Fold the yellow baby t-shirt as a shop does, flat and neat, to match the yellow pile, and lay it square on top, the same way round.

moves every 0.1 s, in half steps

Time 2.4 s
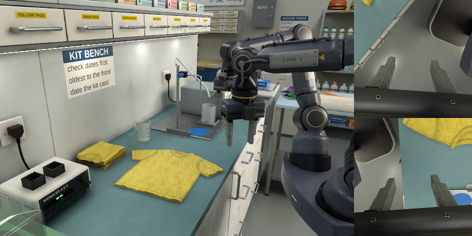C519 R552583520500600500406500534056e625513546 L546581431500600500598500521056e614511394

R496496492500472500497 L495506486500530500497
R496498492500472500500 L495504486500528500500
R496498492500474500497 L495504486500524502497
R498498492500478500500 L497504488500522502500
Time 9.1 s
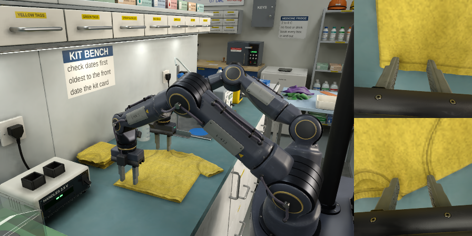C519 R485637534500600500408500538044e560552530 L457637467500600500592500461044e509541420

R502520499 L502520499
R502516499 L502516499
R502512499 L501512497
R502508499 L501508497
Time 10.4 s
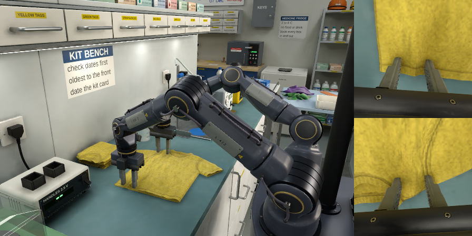C519 R485640534500600500408500538037e558553530 L457640467500600500592500462037e508543420

R502504499500500500494 L504506499500500500494
hold
hold
hold
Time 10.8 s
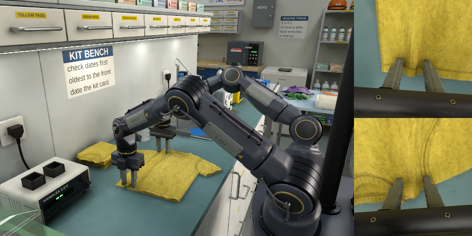C519 R485640534500600500408500538031e558553530 L457640467500600500592500462031e508543420

R502504499500500500493 L503504497500500500493
hold
hold
hold
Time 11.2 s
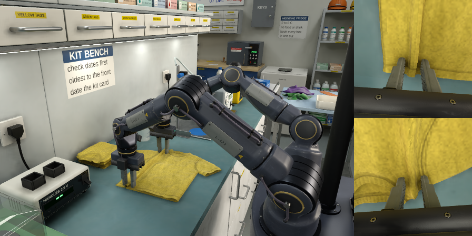C519 R485640534500600500408500538024e558553530 L457640467500600500592500462024e508543420

R504504499500500500495 L502504499500500500495
hold
hold
R502504499
R502504499500498500493 L501504497499500498493
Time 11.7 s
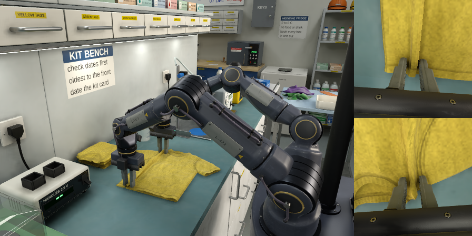C519 R485640534500600500408500538013e559553530 L457640467500600500592500462014e508543420

hold
hold
L504504499
R502504499500500500495 L504504499500500500495
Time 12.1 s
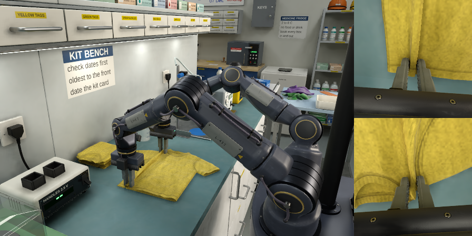C519 R485640534500600500407500538007e559553530 L457640467500600500592500462007e508543420

hold
hold
hold
R504504499500500500495
hold
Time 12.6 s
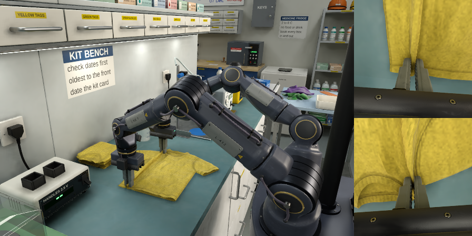C519 R485640534500600500407500538004e559553530 L457640467500600500592500462007e508543420

hold
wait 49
R502494499 L501496497
R502486499 L501486497
R502478499 L501478497500500500495
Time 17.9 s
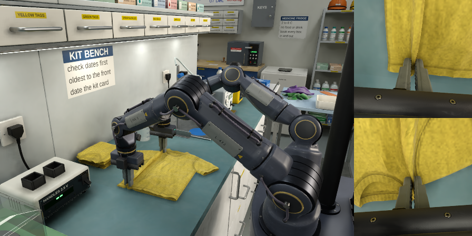C519 R485638534500600500407500538004e559553530 L457638467501600500592499462006e508543420

R504472499 L504470499
R503468501 L504468499
R502468499 L501468497501500502500
R502466499503500501500 L499466498501500504500
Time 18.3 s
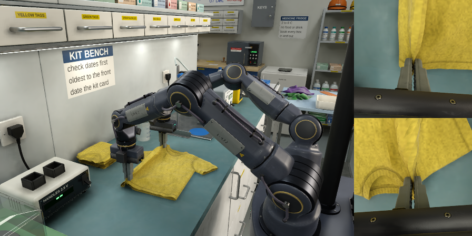C519 R485632534500600500407500538004e560550530 L457632467500600501592501462003e510540418

R502464499503500503500 L501464497502500506500
R503462501502500506500 L502462499502500506500
R502462499503500507500 L502460499500500506500
R502460499503500507500 L502460499501500508500
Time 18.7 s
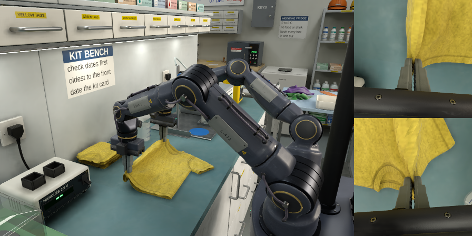C519 R485624534495600502408495538004e563545529 L457624467495600502592505462003e513536416

R504458499503500507500 L503458497503500507500
R504458499503500507500 L503456497503500507500
R502458499503500507500 L502456499503500507500
R502456499503500507500 L502456499503500507500
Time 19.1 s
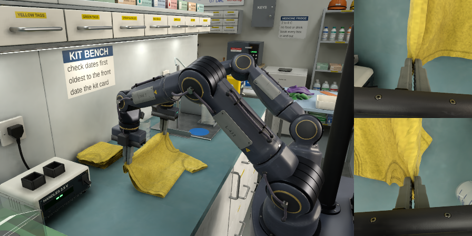C519 R485616534490599504408489538004e567540528 L457615467490599504592511462003e517530414

R500454500503500507500e515486501 L500454500503500507500
R500452500505500507500e515486501 L500452500504500509500
R499454503505502509500 L496452501505500509500
R498454501504502509500 L494452502505502509500
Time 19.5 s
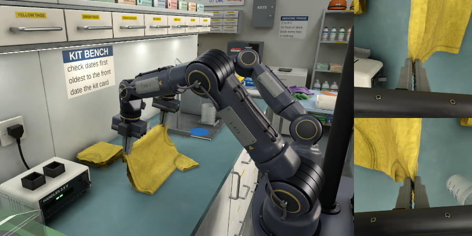C519 R485606534484599507409483538004e571536528 L457605467484598507591517462003e521526411

R496452501504502509500 L493452503504502509500
R495452504504502509500 L491452504504502511500
R493450505504502511500 L489452504504502511500
R491452505504500511500 L488452507504502511500
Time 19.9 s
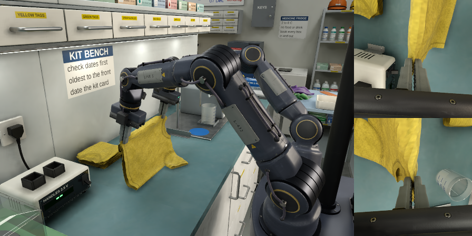C519 R483596535477597510411475539004e574532527 L454596468477597510589525461003e524524409

R491452505506500511500 L486454508504500509500
R491454505506502511500 L486452508504500511500
R489454506505502509500 L486454508504502511500
R489456506504502509500 L486456508504502511500
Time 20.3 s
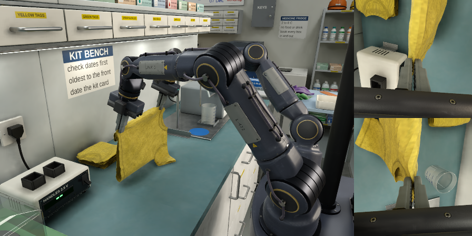C519 R481586537471595513413468538004e576530525 L451586470470595513586533461003e525522408

R489458506504502511500 L486460508505502509500
R489460506504502511500 L486460508506502511500
R488460507506502511500 L486460508504500511500
R486460508506502511500 L484460508504500511500
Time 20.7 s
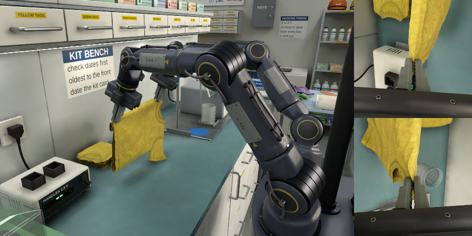C519 R478578538464592517416461538004e577528524 L447578472464592516583540462003e526521408

R486462508504500511500 L482464509504502509500
R486464508504500509500 L480466510505502509500
R486466508505502509500 L482468509505500509500
R484468508505502509500 L483470506504500509500
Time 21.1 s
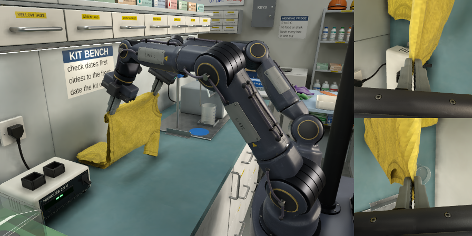C519 R474571540459589520419454538004e577528522 L443571474458589520581546463003e526522409

R486470508504500509500 L484470508504502509500
R488474507503500507500 L484474508503502507500
R488476507503502507500 L486476508503500507500
R488478507505502507500 L488478507503500507500
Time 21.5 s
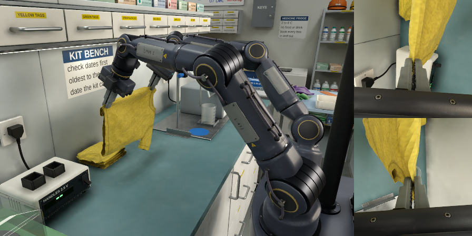C519 R471566542454586522422449537004e575528521 L440566476454586522578551463003e525523411

R489480506505500507500 L489480504503500507500
R494486502 L494488502
hold
L502498499
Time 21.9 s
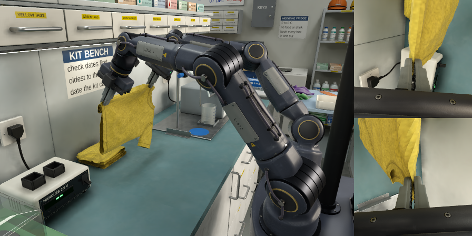C519 R470564542452585523423447536004e575528521 L438564476452585522576553463003e525523411

hold
hold
hold
hold
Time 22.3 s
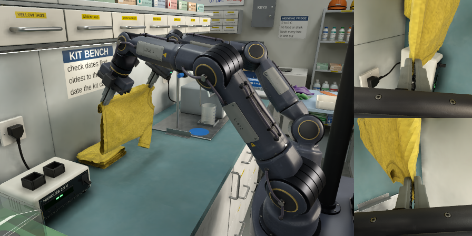C519 R470564542452585523423447536004e575528521 L438564476452585522576553463003e525523411

R504498500
hold
hold
R502498499
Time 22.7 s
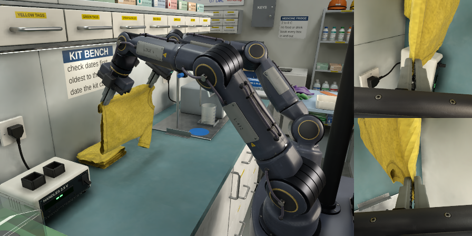C519 R470564542452585523423447536004e575528521 L438564476452585522576553463003e525523411

hold
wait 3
R494510502 L494510502
R488524507 L488522507
R486534509501500502500 L484532508
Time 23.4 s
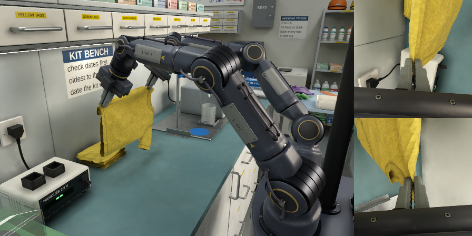C519 R468567543452585523423447536004e573530521 L436567477452585522576553463003e524524412

R489534506 L488534507503500501500
R495532504 L494534502
R499530503501502502500 L500532500501500504500
R509530496 L509530495
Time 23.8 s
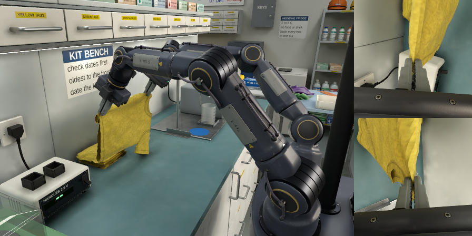C519 R466575544452584524424446536004e573531523 L435575478451584523576554464003e523525413

R524526489501500502500 L524526489
R539522479 L539522479
R550520475 L550520475
R552522474 L551522472
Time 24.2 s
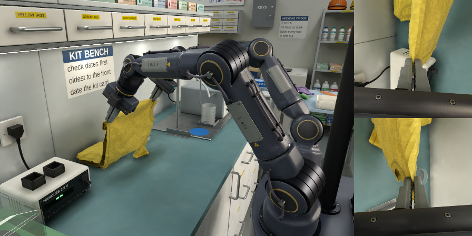C519 R474580540451584524424445536004e581526523 L443580474450584524575555464003e528521407

R550526475 L550526473
R547526476 L546526474
R545524477 L545524477
R545524477 L545524477
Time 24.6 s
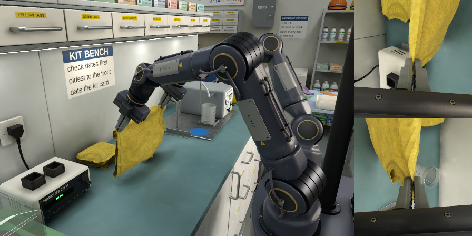C519 R484586535451584524424446536004e589521522 L452586469450584524575555464003e533516401

R545526477 L545526477
R542524480 L541524478
R540526481 L539526479
R536526482 L535526480
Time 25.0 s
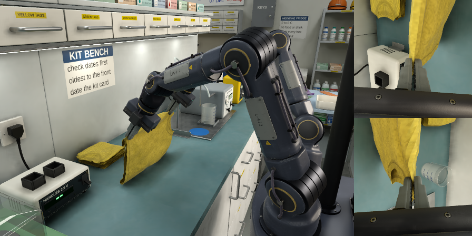C519 R492591531451584524424446536004e595518521 L460592465451584524576555464003e538514397

R532526484 L532526484
R530524484 L530524484
R527522486 L527524486
R523520487 L523520487
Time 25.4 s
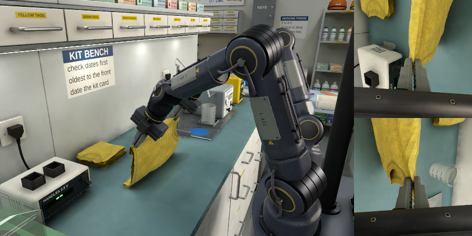C519 R498597528451584524424446536004e598516520 L466597462451584523576555464003e541513395

R520518490 L520516490
R512510493 L514510492
hold
hold
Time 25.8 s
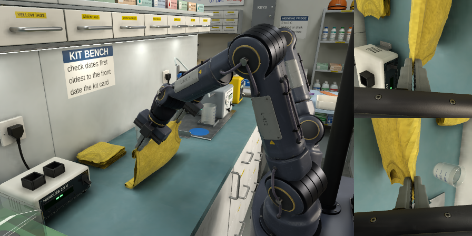C519 R500599527451584524424446536004e599516519 L468599461451584523576555464003e542512394

hold
hold
hold
hold
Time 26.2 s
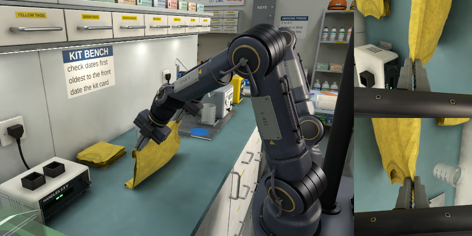C519 R500599527451584524424446536004e599516520 L468599461451584523576555464003e542512394

hold
hold
hold
hold
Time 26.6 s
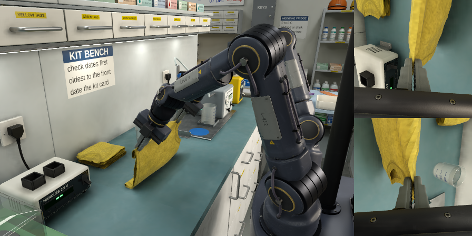C519 R500599527451584524424446536004e599516520 L468599461451584523576555464003e542512394

hold
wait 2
R509506496 L509504495
R518512491 L516512492
R522516490501500502500 L522518490
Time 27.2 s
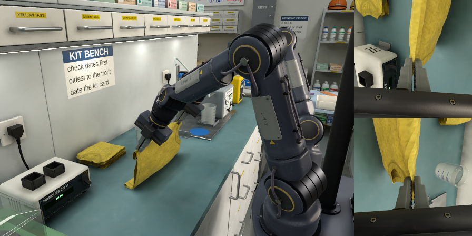C519 R501600526451584524424446536004e600516519 L470600460451584523576555464003e542512394

R524518489 L523520487
R525522486 L525522486
R529524485 L529524485501500502500e514496503
R530526484501500502500 L530526484e515496505
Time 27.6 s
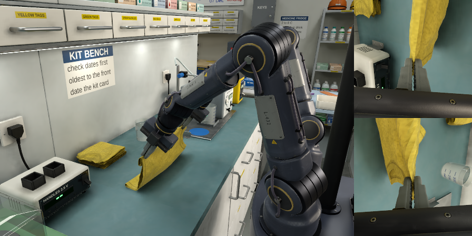C519 R506605523451584524425445536004e602515518 L474605457450584524575555464003e545511394

R533528485 L532528484e512496504
R532530484 L532530482e510496505
R534532483 L534532483501500502500
R534532483501500502500 L534532483
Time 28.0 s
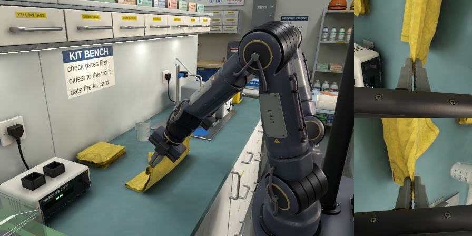C519 R513612520450583524425445536004e603514516 L481612454450583524575556464003e547510395

R534532483 L533534481
R536536482e493500498 L535536480501500502500
R535536480503500501500e491502499 L533534481
R534534483e489502498 L534534483
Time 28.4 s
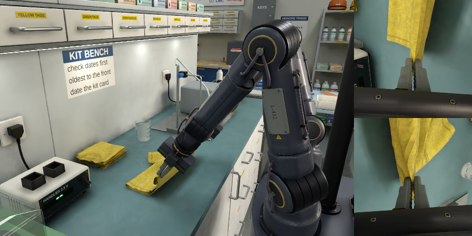C519 R520619517449583524425444535004e602514515 L488619450449582525574557464003e551509400

R533534481501500502500 L535536480
R534532483 L535534480
R534532483501500502500 L533530481501500502500
R532530484503500503500 L532528482501500504500
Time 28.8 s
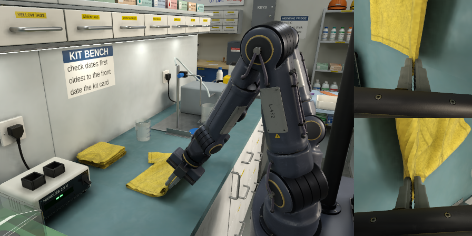C519 R527626513448582524426443535004e599514515 L495627446449582524574557464003e549510402

R533528485 L530526484502500506500
R530526484501502504500 L530526484
R529524485501502504500 L530524484503500503500
R527520486501500504500 L527520486503500503500
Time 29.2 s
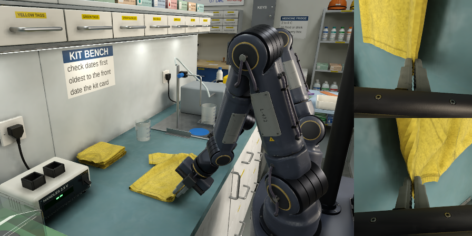C519 R533632510447580526427441535004e594517517 L501632443446580526572559465003e542512401

R525518486501500504500 L526518488501500504500
R526516488501500504500 L524516489
R521514492 L517514489501500502500
R511508494 L512508491
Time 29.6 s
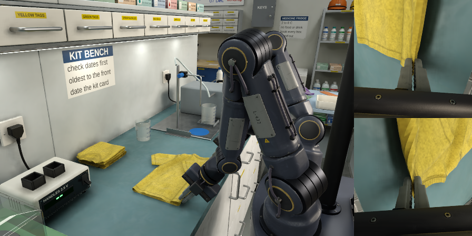C519 R538636507445579526429439534004e590519519 L506636441445579526571561466003e537515403

R505502496 L505502496501500502500
hold
hold
R502496499501500502512 L502496499500500500513
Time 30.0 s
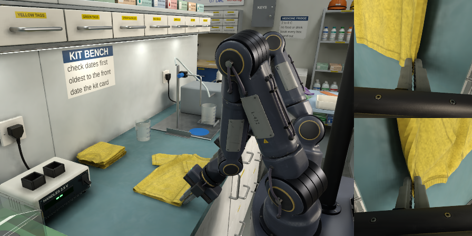C519 R538636507445579526428439534004e589519519 L506636441445579527571561466003e537515403

R502494499 L504494499
R504494499500500500500
R502496499500500500526 L502496499500500500527
R502496499 L502496499
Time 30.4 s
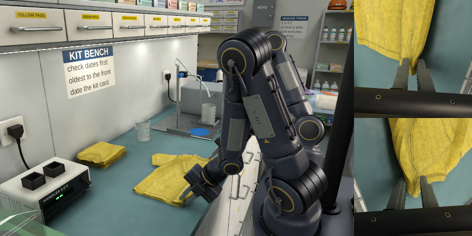C519 R538636507445579526429439534029e591519519 L506636441445579527571561466019e538514403

R504494499 L504494499
hold
L502496499
hold
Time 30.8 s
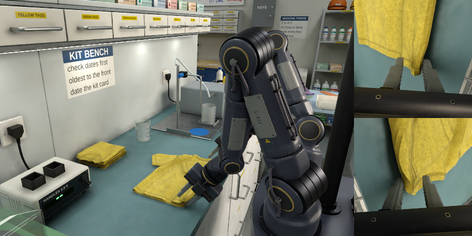C519 R539635507444579527429438534030e591518519 L507635441445579527571561466030e538514402

hold
hold
R507486497499500496500 L506488493497500499500
R511474496496500491504 L510478492496500495503
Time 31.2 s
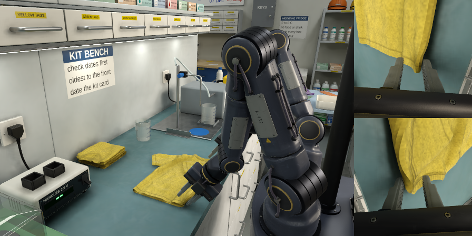C519 R539633507446580526428440534030e593517518 L507634440446580526572560465030e540513401

R514466492496500489500 L514472492496500491500e556476468
R511466494493500488505 L511470496496500489504e558480467
R506466498493500488500 L507470497494500489500
R500464500493500488500 L504470499494500489500
